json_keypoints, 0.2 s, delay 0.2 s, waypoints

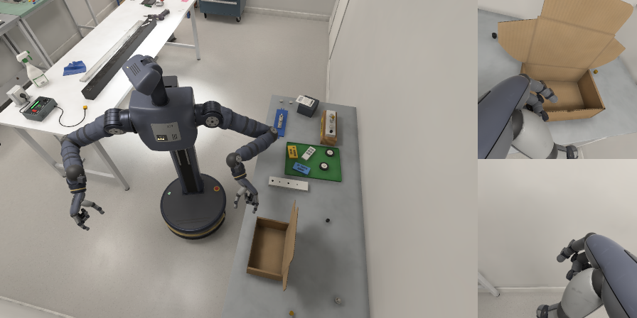R 469 -331 1051, 37 53 -77, 82 -57 0, 47, tips 15 4 124, 15 89 126, 6 43 75, -10 40 66, -21 39 60. L 493 339 1064, 74 -35 -58, -27 -94 21, 47, tips 15 -5 124, 15 -90 126, 6 -43 75, -10 -40 66, -21 -39 60. Base. Camera 986 249 2126, -59 7 -81, 11 99 1
{"right": {"points": [424.6, -394.5, 1143.1, 441.5, -312.2, 1051.1, 496.3, -350.4, 1051.2], "thumb": [15.2, 4.2, 124.2], "index": [15.4, 88.7, 125.5], "middle": [5.9, 43.4, 74.6], "ring": [-10.0, 40.4, 66.2], "little": [-21.3, 39.1, 59.9]}, "left": {"points": [404.6, 380.2, 1134.3, 483.7, 307.3, 1071.4, 502.1, 370.1, 1057.4], "thumb": [15.2, -4.6, 124.2], "index": [15.4, -89.6, 125.5], "middle": [5.9, -43.4, 74.6], "ring": [-10.2, -40.3, 66.1], "little": [-21.5, -39.1, 59.8]}, "base": [0.0, 0.0, 0.000]}

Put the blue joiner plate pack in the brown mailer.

{"right": {"points": [423.7, -395.2, 1143.2, 441.7, -312.7, 1051.7, 496.2, -351.5, 1051.9], "thumb": [15.2, 4.2, 123.8], "index": [15.4, 88.9, 125.5], "middle": [5.9, 43.5, 74.7], "ring": [-10.1, 40.8, 66.3], "little": [-20.5, 39.1, 59.9]}, "left": {"points": [371.6, 442.7, 1113.2, 454.7, 391.1, 1036.1, 456.3, 456.2, 1022.9], "thumb": [15.3, -4.6, 124.6], "index": [15.4, -89.8, 125.5], "middle": [5.9, -43.4, 73.9], "ring": [-10.3, -40.4, 65.4], "little": [-21.3, -39.3, 59.8]}, "base": [0.1, 0.0, 0.000]}
